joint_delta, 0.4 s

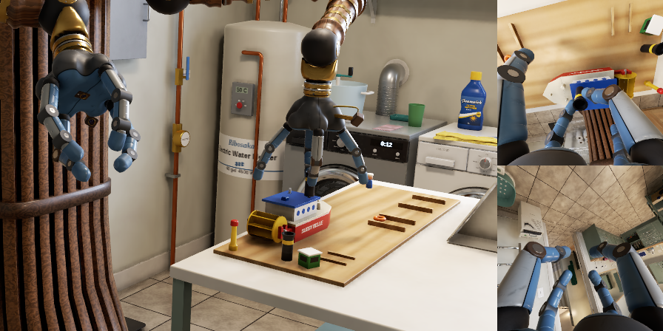R joints 97 92 -101 142 34 -75 63, 566 -543 278, 63 -39 -67, 74 3 68, 56, tips 0 -38 179, 38 0 179, 0 38 179, -38 0 179. L joints 38 97 -110 116 88 -69 -159, 585 119 135, 0 0 -100, 56 -83 0, 16, tips 0 18 179, 116 0 176, 0 -18 179, -117 0 176. Torso joints 407. Base. Camera 1259 -1305 498, -49 84 -22, 86 52 6

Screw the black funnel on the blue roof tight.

R500502503500504500499499i500500500m500500500r500500500 L498507497501505506513501t500501500i500500500m500499500r499500500 T498 B500500500
